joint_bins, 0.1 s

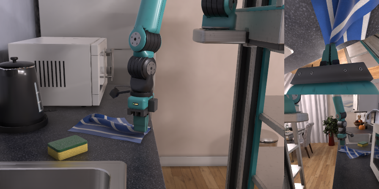R joints -44 68 103 0 9 67, 532 194 46, 0 0 -100, -38 -92 0, 2. Torso joints 917. Camera 566 1057 369, -4 -97 -25, -100 4 1

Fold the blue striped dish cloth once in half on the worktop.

128 133 123 128 129 128 0 128
